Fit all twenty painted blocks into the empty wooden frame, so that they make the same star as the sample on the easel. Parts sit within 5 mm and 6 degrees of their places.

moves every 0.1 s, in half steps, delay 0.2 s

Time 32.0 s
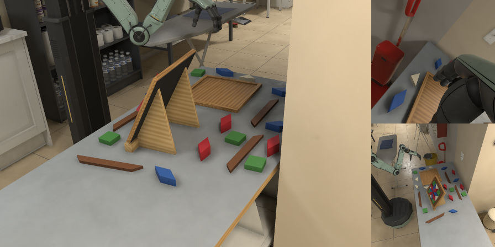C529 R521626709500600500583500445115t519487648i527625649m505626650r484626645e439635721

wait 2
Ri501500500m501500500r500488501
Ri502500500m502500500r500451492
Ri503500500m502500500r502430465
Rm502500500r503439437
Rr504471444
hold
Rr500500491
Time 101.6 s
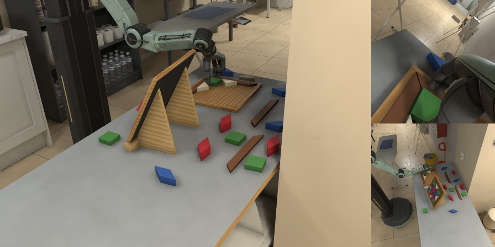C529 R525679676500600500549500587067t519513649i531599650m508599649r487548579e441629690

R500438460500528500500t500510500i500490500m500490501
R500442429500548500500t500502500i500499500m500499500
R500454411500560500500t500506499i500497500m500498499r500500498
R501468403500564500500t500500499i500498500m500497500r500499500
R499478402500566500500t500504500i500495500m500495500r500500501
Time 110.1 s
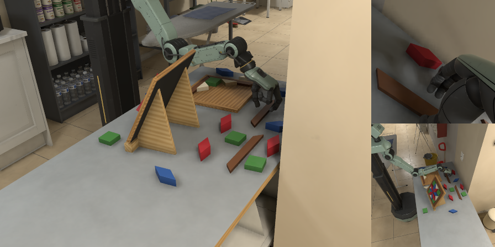C529 R573681600500600500585500447044t520525648i530587650m508588650r487548580e484642670

hold
hold
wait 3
Rt500502500i500497500m500496500
Rt500504500i500495500m500495500
Rm500495500
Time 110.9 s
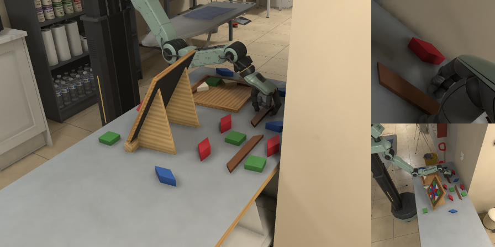C529 R573685599500600500584500446044t520525648i530588650m508588650r487548580e484643670

Rt500504500i500495500m500495500
Rt500503500i500495500m500495500
Rt500503500i500495500m500495500
Rt500503500i500494500m500495500
Rt500504500i500494500m500495500
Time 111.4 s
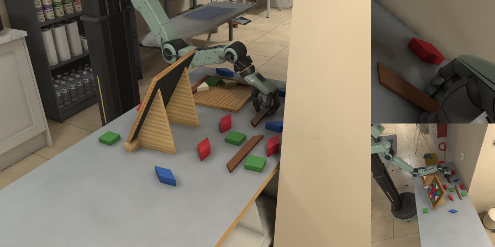C529 R573685599500600500584500446033t520529648i531582650m508581650r487548580e484643670

Ri500494500m500498500
Rt500499500i500494500m500500499
Rt500504499i500497499m500497499
Rt500510498i499495498m500494498r500500497
Rt501517496i499494497m500492497r500500496
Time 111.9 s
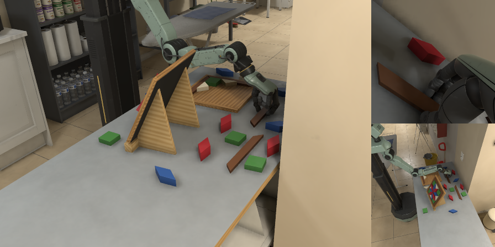C529 R573684599500600500584500446027t520530649i531575651m508577650r487548580e484643670

Rt501517496i499493498
R500490503i499493498r500500497
R498468506m499493498r500500497
R489454525498498496500r500500497
R476456553497498495500r500501497
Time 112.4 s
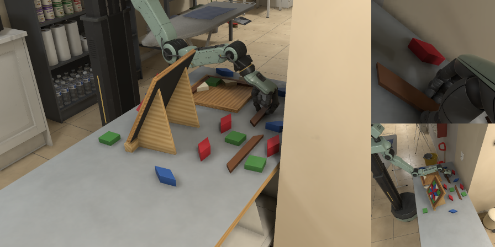C529 R573683600500600500584500446024t520532648i531575650m509575649r487549575e484643670

R465468578495498493500r500501497
R461478593495496490500
R457490597495496490500r500501497
R455500596496498492500
R459508588496498492500
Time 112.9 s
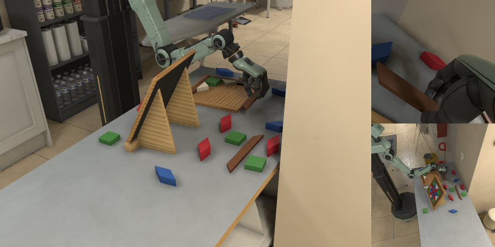C529 R565674618507600495585491448024t520532648i531575650m508575650r487550571e475652682

R469516568497498495500t502516496m500492497r500501498
R480520546498498496500
R491512523
hold
hold
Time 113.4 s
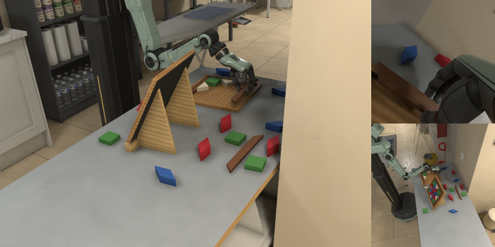C529 R557677637514599492585484450024t520532648i531575650m509575650r487551567e459661698

R501500498
hold
hold
R500502500499498502500
R501504498496498502500
R501506498
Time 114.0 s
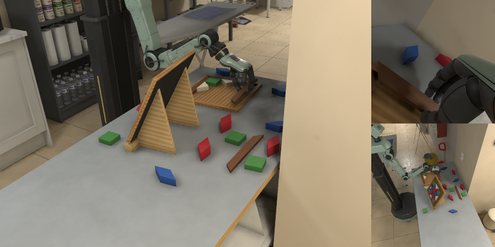C529 R557677637514599492585484450024t520532648i531575650m509575650r487551567e458661699

R500510500
R499512502
R499512502
R499508502
R499506502
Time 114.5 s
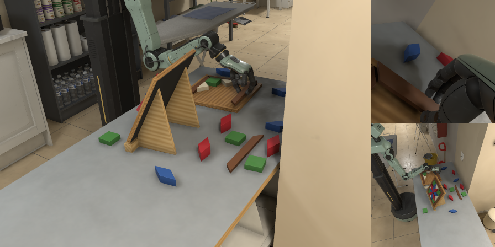C529 R557679636513599490586484451024t520532648i531575650m509575650r487551567e458661699

R499506502500498500500
R500508503
hold
R501502498
hold
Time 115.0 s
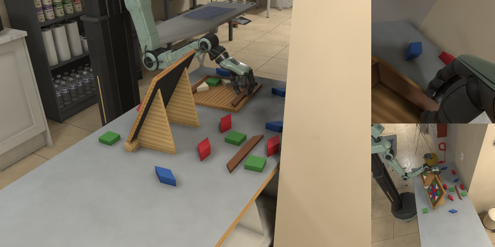C529 R557681637513599490586484452024t520532648i531575650m509575650r487551567e457662700

hold
R502502501
R502502501498502499500
hold
hold
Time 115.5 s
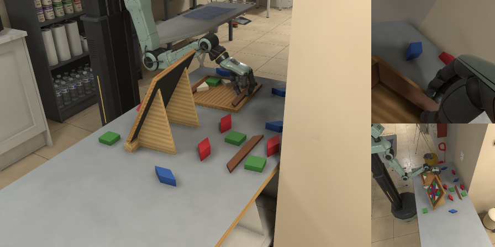C529 R557681637513599490586484452024t520532649i531575650m509575650r487551567e457661700

Rt501512498i499495499m499494498
Rt500504499i500498499m500498499
Rt500499500i500501500m500501500
hold
Rt500499500i500501500m500501500
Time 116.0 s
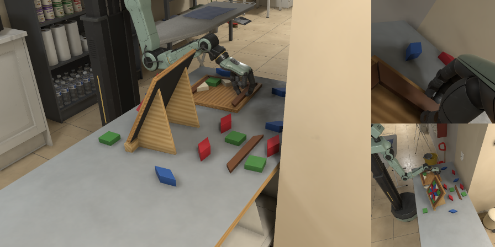C529 R557681637514599490586483451025t520531649i531576650m509576650r487551567e456662700

Rt500498500
Rt500496500i500503500m500503500
Rt500492500i500508499m500508499r500499504
Ri500508500m500508500r500497507
Rt500492501i500505500m500505500r500498509
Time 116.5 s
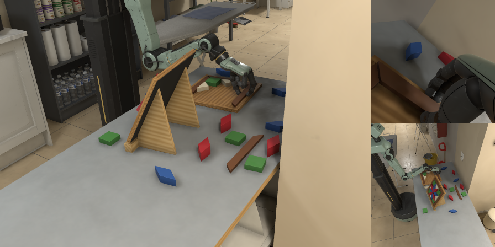C529 R557681637514599490586483451029t520530648i531579650m509579650r487551567e457662700

Rt500493501r500499507
Rt500493501r500500505
R498502499r500500503
Rr500500502
R499504502t499494501
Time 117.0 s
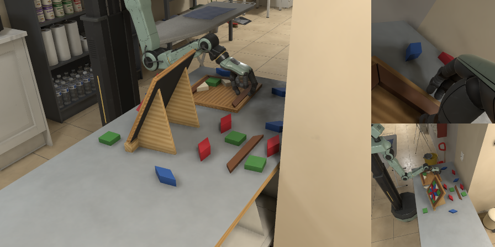C529 R557681637514599490586483451040t520526648i531585650m509585650r487549578e457662700

R499500502t499491500i500503500m499503500
R494478498t499486500i500506500m499507500
R485456496499498502500t499483500i500509500m500509500
R451454487502494504500t500495500
R412466477503490505500t500503500
R388478471505488507500t501507500
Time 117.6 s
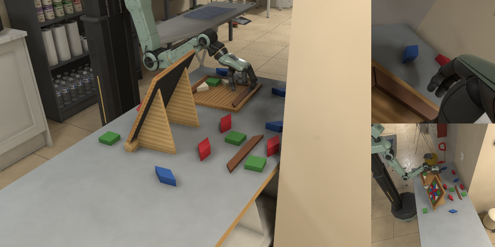C529 R554675636513599490587484453063t519511649i531592650m508593650r487549579e457661699

R382486468506488508500
R381490467506488508500t500503500
R380496469505488510500
R378500470505488510500
R380500469505488510500
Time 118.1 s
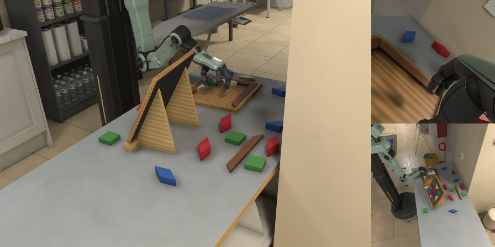C529 R523670629508600495592490462058t520517649i531594650m508594650r487549579e449662699

R384504470505488510500
R394508473505488510500
R414514477504490508500
R439516482502494507500
R467512490
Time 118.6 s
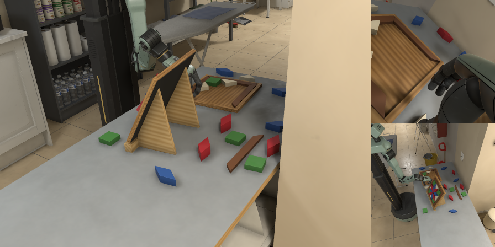C529 R492671621503600499596497472058t519517649i531594650m508594650r487549579e443662695

hold
hold
hold
R500522500
R500542500
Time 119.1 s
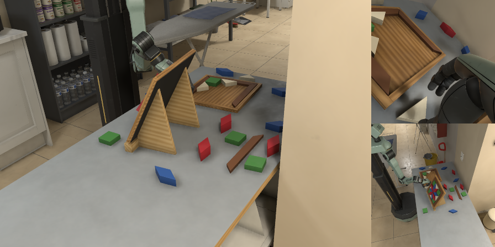C529 R486673620500600500597500474058t519517649i531594650m508594650r487549579e442662694

R500540503
R502528501
R500520500
R500512500
R500504500
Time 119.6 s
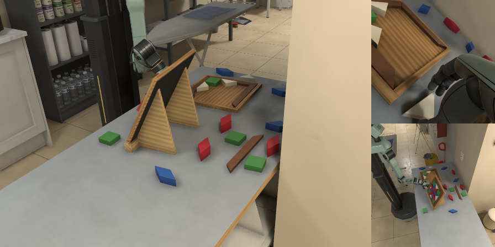C529 R486682620500600500597500474058t519517649i531594650m508594650r487549579e441663698

hold
hold
Rt500503500i500496500m500496500
Rt500507500i500493500m500493500
Rt500510500i500490500m500490500
Rt500510500i500495500m500495500
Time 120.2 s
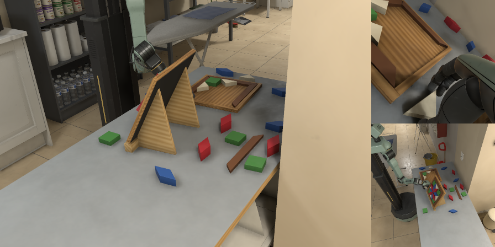C529 R486683620500600500597500474055t519519649i531592650m508592650r487549579e441663699

Rt500499500i500495500m500495500
Rt500501499i499499499m500499499
Rt501505499i499497499m500497499r500500498
Rt501510498i499496499m500497498r500500496
R504488501500502500500
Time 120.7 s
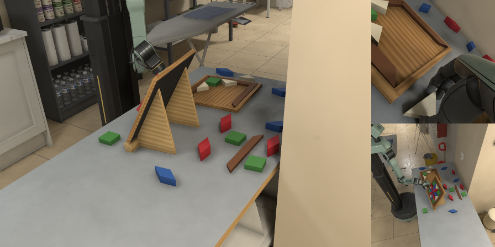C529 R486683620500600500597500474043t519523649i531586650m508585650r487549579e441663699

R512468505500508500500t500510499i499495500m500495499r500500497
R533460510500520500500r500500497
R563466519500536500500i499494499r500500497
R579476525500546500500t501510498i499493499m500495499r500501497
R580484526500548500500r500501497
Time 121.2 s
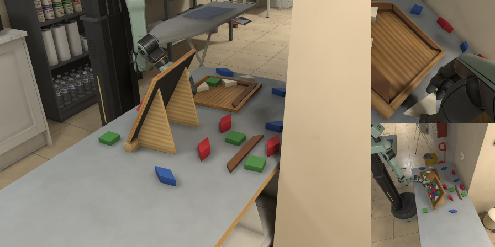C529 R491676621500600500593500463040t519526649i531586650m508584649r487549574e442663699

R576490525498546499500
R571494524498544499500m500496499r500501497
R571496524498544499500
R574496524498544499500
R577498523500544500500i499493499r500501498
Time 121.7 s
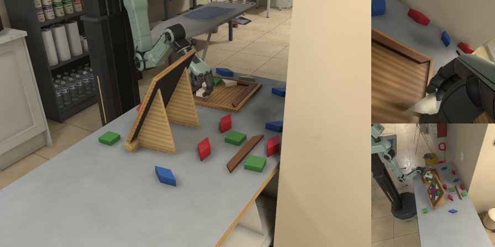C529 R512673628499600500568501426038t520527648i531585650m508583649r487550570e445663704

R579502525501546498500
R583502526500548497500
R589504528498552499500
R588508530500552500500
R571512524500542500500
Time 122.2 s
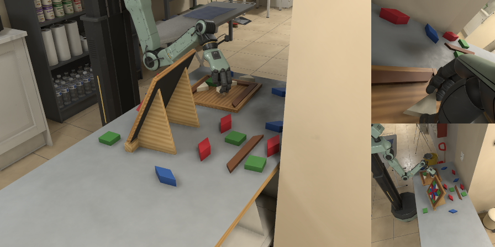C529 R535673635500600500528500404038t520527648i532585650m507582649r486551567e457662701

R551514517500530500500
R525508508500516500500
hold
hold
hold
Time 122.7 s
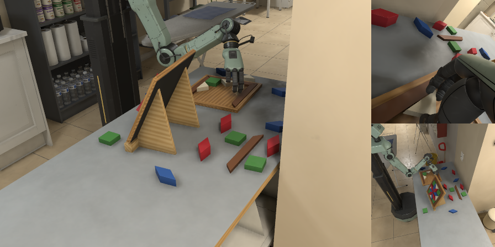C529 R549676640499600500498500400038t520527648i532585650m507582649r486551567e474657699

hold
R501502498
R500502497
hold
hold
R500500500498500499500
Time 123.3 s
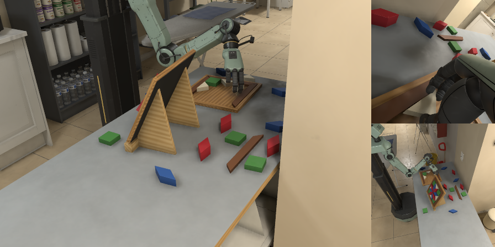C529 R549676639499600500499500400038t520527648i532585650m507582649r486551567e474657699

R499500502495502496500
R497502503491502495500
R499506502
R502506501
R502510501
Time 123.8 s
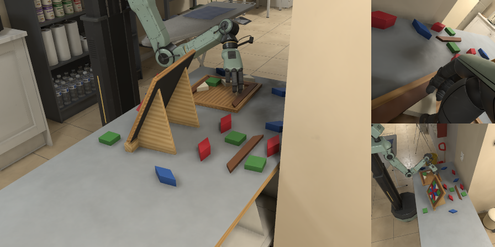C529 R549676639502600496498496400038t520527648i532585650m507582649r486551567e472658700

R500512500
R500512500
R501508498
R503504500
hold
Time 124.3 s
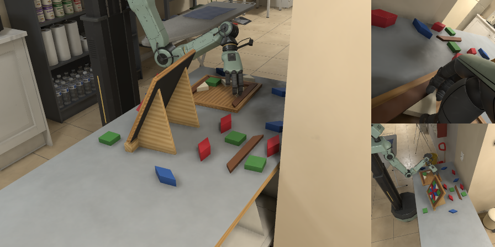C529 R549679639502600496498496400038t520527648i532585650m507582649r486551567e471658701

hold
hold
Rt500508499i499495499m501497500r500500501
Rt500502500i499500499m501502500r500498505
Rt500496500i499505499m501508500r500497508
Rt500494500i499507500m500510500r500499507
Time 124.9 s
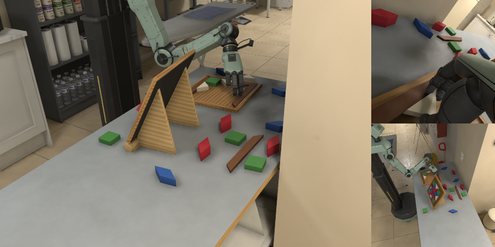C529 R549680639502600495498496400038t520527648i532585650m508582649r486551567e471658701

Rt500493500i499507500m500510501r500499507
Rt500496500m500506500r500500505
Ri500501500m500501500r500499504
hold
Rm500498500
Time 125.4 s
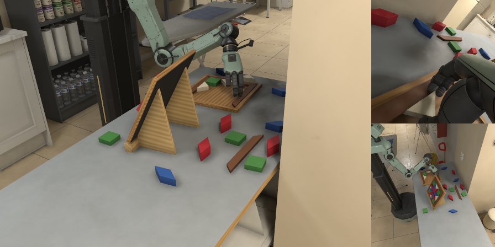C529 R549680639502600496498496400054t520520648i531593650m508594650r487549578e471658701

hold
hold
R499478492t500497500i500504500m500504500
R495456478498504499500t500493500i500507500m500507500
R492458441501512496500t500491500i500509500m500509500
R488472403502518494500
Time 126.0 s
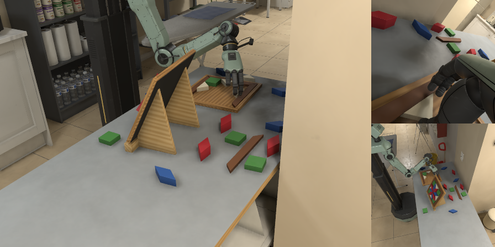C529 R549676638502600495497495400057t519518648i531594650m508594650r487548580e472658700

R485482382501522493500
R483488375499524492500
R483492375498524490500
R483494375498524490500
R483496375498524490500
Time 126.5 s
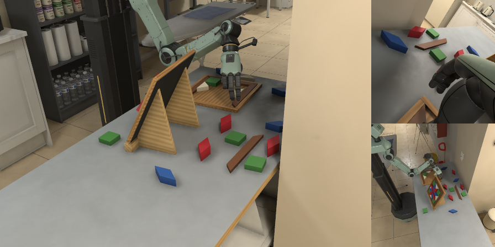C529 R545670609508600496478497402072t519510648i531602650m508602650r487548580e479652688

R484498374496526489500
R483502375495526490500
R483502375495524490500
R485504382495522490500
R484508392495522493500
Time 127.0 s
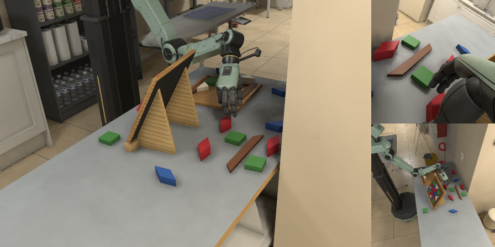C529 R541670574515599492456499410072t519510648i531602650m508602650r487548580e484642669

R490512413495518493500
R493514437495512493500
R497510466497508497500
R498504490
hold
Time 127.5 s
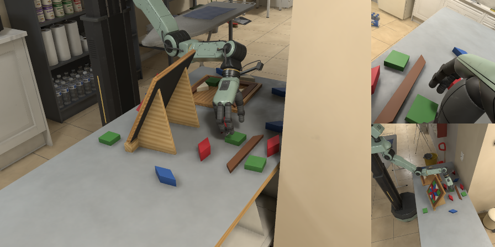C529 R537673550519597487442501419072t519510648i531602650m508602650r487548580e487628652

hold
hold
hold
R501526498
R503548500
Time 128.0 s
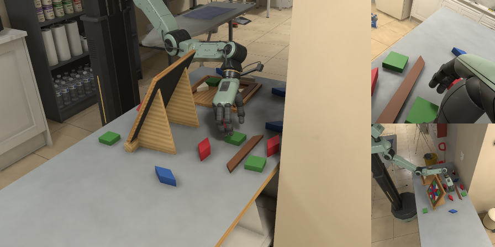C529 R537673550519597486441500419072t519510648i531602650m508602650r487548580e488627652

R500546500498498499500
R500530500
R499520502500500500500
R500510500
hold
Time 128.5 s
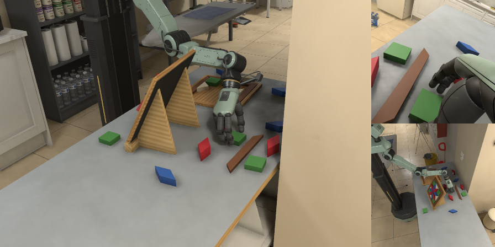C529 R537683549519597486442500419072t519510648i531602650m508602650r487548580e487628652

hold
hold
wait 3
R499500502
hold
hold
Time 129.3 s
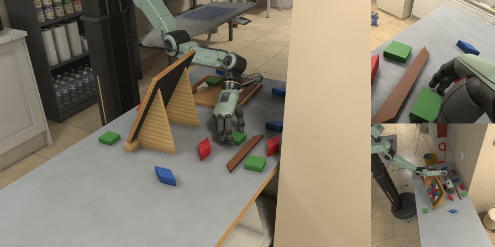C529 R537683549519597486442500419072t519510648i531602650m508602650r487548580e487628652

hold
Rt500506500i500497500m500497500
Rt500507500i500495500m500495500
Rt500507500
Rt500505500i500495500m500495500
Ri500495500m500495500
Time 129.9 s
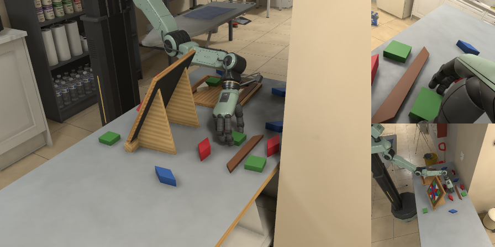C529 R537683550519597486442500419064t520516648i531598650m508598650r487548580e487628652

Rt500503500i500495500m500495500
Rt500503500i500495500m500495500
Rt500499500i500499500m500501500
Rt500503500i500499500m500499500r500500499
Rt500508499i500498499m500498499r500500497
Rt501511499i500496499m500495499r500500496
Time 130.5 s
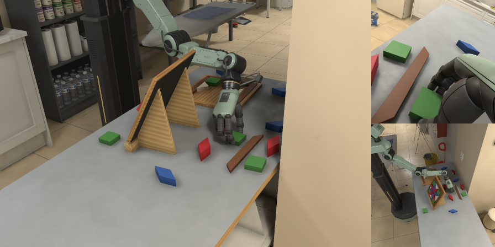C529 R537683550519597486442500419056t520518649i531593650m508593650r487548580e487628652

hold
R502486504500498500500t501510499i499494500m500494499r500500496
R508466512500494500500
R521458528500482500500r500500497
R536466554500468500500r500501497
